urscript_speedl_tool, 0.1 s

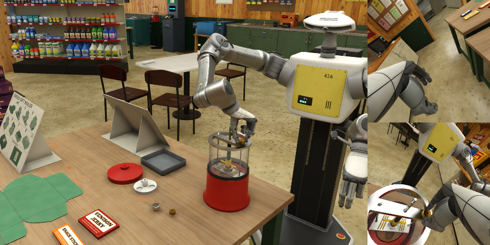R 218 502 1079, 1 100 -1, 92 -1 39, 8, tips 16 34 134, 17 69 135, 7 47 73, -11 44 64. L 511 590 834, 0 100 0, 49 0 87, 56, tips 13 -15 134, 26 -87 135, 7 -87 135, -11 -43 72. Base. Camera 794, 0 37 93, 100 0 0

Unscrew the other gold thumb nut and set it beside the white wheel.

speedl(in_tool([0.000, 0.000, 0.000, -0.06, -0.02, -1.94]), a=5) # right
rq_move(255) # right
set_thumb([0.000, 0.000, 0.000]) # right
set_index([0.000, 0.000, 0.000]) # right
set_middle([0.000, 0.000, -0.010]) # right
set_ring([0.000, 0.002, -0.018]) # right
speedl(in_tool([-0.004, 0.000, 0.001, 0.00, 0.00, 0.00]), a=5) # left
rq_move(117) # left
set_thumb([0.000, 0.000, 0.000]) # left
set_index([0.000, 0.000, 0.000]) # left
set_middle([0.000, 0.000, 0.000]) # left
set_ring([0.000, 0.000, 0.000]) # left
set_base([0.000, 0.000, 0.00])
